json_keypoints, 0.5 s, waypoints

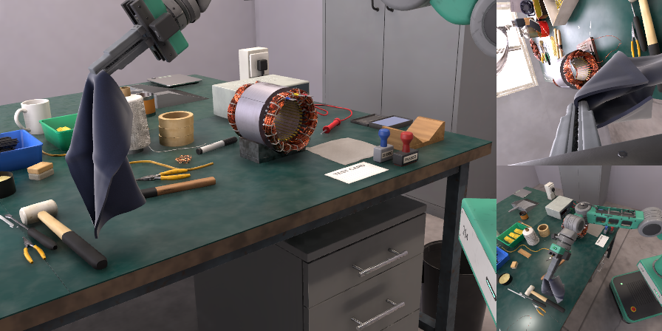R 758 -28 1060, 62 61 -50, -36 -35 -87, 3. Camera 382 785 1194, 17 -93 -33, -99 -16 -5
{"arm": {"points": [684.3, -101.5, 1120.2, 762.3, -24.6, 1070.1, 754.3, -32.4, 1050.5]}}

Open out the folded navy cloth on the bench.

{"arm": {"points": [684.5, -101.7, 1120.2, 762.0, -25.1, 1068.9, 754.9, -32.1, 1051.6]}}
